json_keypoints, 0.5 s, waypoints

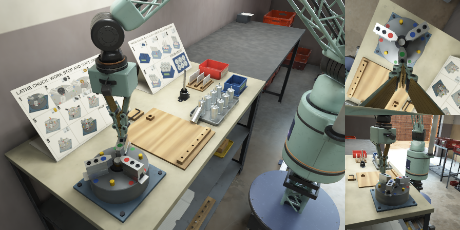R 606 680 159, 0 0 -100, 94 35 -1, 0. Base. Camera 94 1133 701, 45 -67 -58, -83 -56 1
{"arm": {"points": [606.5, 680.3, 278.9, 596.7, 676.3, 158.9, 615.4, 683.3, 158.8]}, "base": [0.0, 0.0, 0.000]}

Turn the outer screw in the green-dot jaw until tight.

{"arm": {"points": [606.7, 679.6, 278.4, 602.1, 670.4, 158.4, 609.7, 688.9, 158.4]}, "base": [0.0, -0.1, 0.000]}
